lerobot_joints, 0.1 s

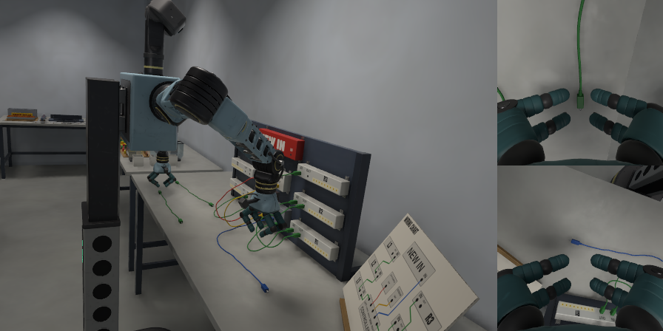R joints 42 105 -73 130 78 -58 -77, 288 -400 174, 2 1 -100, -30 95 0, 24, tips 19 -20 109, 19 20 109, -19 20 109, -19 -20 109. L joints 6 100 -70 107 74 -26 21, 206 505 41, 0 3 -100, -100 0 0, 24, tips 19 20 109, 19 -20 109, -19 -20 109, -19 20 109. Torso joints 806. Base. Camera -184 -1214 589, 44 87 -22, 90 -43 9
{"right_j1.pos": 41.6, "right_j2.pos": 105.5, "right_j3.pos": -73.5, "right_j4.pos": 130.3, "right_j5.pos": 78.2, "right_j6.pos": -57.8, "right_j7.pos": -77.2, "right_grip.pos": 22, "right_thumb_x.pos": 18.6, "right_thumb_y.pos": -20.2, "right_thumb_z.pos": 108.8, "right_index_x.pos": 18.6, "right_index_y.pos": 20.1, "right_index_z.pos": 108.7, "right_middle_x.pos": -18.6, "right_middle_y.pos": 20.3, "right_middle_z.pos": 109.2, "right_ring_x.pos": -18.6, "right_ring_y.pos": -20.0, "right_ring_z.pos": 109.1, "left_j1.pos": 5.6, "left_j2.pos": 100.4, "left_j3.pos": -70.3, "left_j4.pos": 107.4, "left_j5.pos": 73.6, "left_j6.pos": -26.1, "left_j7.pos": 21.1, "left_grip.pos": 21, "left_thumb_x.pos": 18.6, "left_thumb_y.pos": 19.9, "left_thumb_z.pos": 109.3, "left_index_x.pos": 18.6, "left_index_y.pos": -20.2, "left_index_z.pos": 109.2, "left_middle_x.pos": -18.6, "left_middle_y.pos": -20.4, "left_middle_z.pos": 109.1, "left_ring_x.pos": -18.6, "left_ring_y.pos": 20.1, "left_ring_z.pos": 109.0, "t1.pos": 806.4, "forward.pos": 0.0, "left.pos": 0.0, "turn_left.pos": 0.0}

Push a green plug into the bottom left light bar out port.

{"right_j1.pos": 41.6, "right_j2.pos": 105.5, "right_j3.pos": -73.5, "right_j4.pos": 130.4, "right_j5.pos": 78.2, "right_j6.pos": -57.8, "right_j7.pos": -77.2, "right_grip.pos": 22, "right_thumb_x.pos": 18.6, "right_thumb_y.pos": -20.7, "right_thumb_z.pos": 108.5, "right_index_x.pos": 18.6, "right_index_y.pos": 20.3, "right_index_z.pos": 108.7, "right_middle_x.pos": -18.6, "right_middle_y.pos": 20.7, "right_middle_z.pos": 109.4, "right_ring_x.pos": -18.6, "right_ring_y.pos": -19.7, "right_ring_z.pos": 109.0, "left_j1.pos": 5.1, "left_j2.pos": 96.5, "left_j3.pos": -70.4, "left_j4.pos": 104.0, "left_j5.pos": 71.6, "left_j6.pos": -26.1, "left_j7.pos": 21.8, "left_grip.pos": 21, "left_thumb_x.pos": 18.6, "left_thumb_y.pos": 20.4, "left_thumb_z.pos": 109.8, "left_index_x.pos": 18.6, "left_index_y.pos": -20.3, "left_index_z.pos": 109.4, "left_middle_x.pos": -18.6, "left_middle_y.pos": -20.6, "left_middle_z.pos": 109.4, "left_ring_x.pos": -18.6, "left_ring_y.pos": 19.9, "left_ring_z.pos": 108.9, "t1.pos": 806.3, "forward.pos": 0.2, "left.pos": 0.0, "turn_left.pos": 0.0}
